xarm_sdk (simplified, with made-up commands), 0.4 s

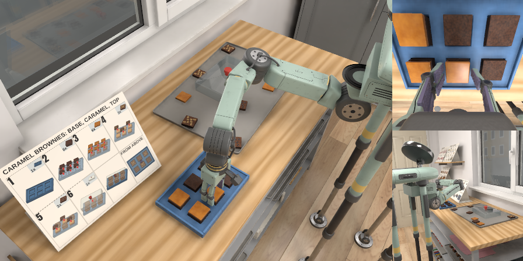R 543 446 45, 0 0 -100, -21 -98 0, 60. Base. Camera 340 1008 989, 29 -61 -74, -90 -43 0
arm.set_servo_cartesian([543.4, 445.6, 44.5, -179.9, -0.3, -11.9])
arm.set_gripper_position(422)
base.move(0.0, 0.0, 0.0)

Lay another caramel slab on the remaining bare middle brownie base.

arm.set_servo_cartesian([543.5, 445.6, 59.2, -179.9, -0.3, -11.9])
base.move(0.1, 0.0, 0.0)
